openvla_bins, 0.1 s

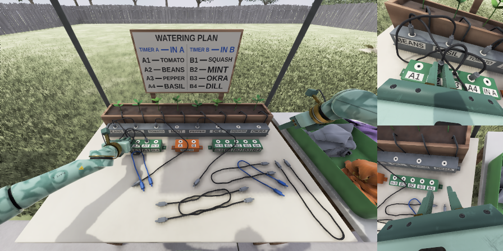R 425 2 550, -16 30 94, 94 -24 24, 34. L -324 73 660, -4 -23 97, 100 -2 4, 13. Base. Head 0 43. Camera 574, 0 -73 -68

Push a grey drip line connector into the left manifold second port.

128 128 128 128 128 128 78 127 128 128 128 128 128 0 128 128 128 128 128
